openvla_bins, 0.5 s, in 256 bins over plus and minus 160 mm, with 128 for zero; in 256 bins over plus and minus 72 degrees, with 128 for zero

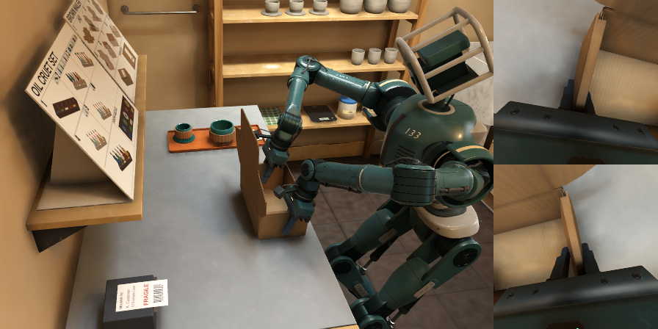R 55 41 1437, -37 81 45, -21 -54 81, 24. L 112 186 1249, -34 82 47, -21 -55 81, 9. Base. Camera 1728, 3 -83 -55

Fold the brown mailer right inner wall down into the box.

127 126 130 128 128 128 1 128 128 128 128 128 128 0 128 128 128
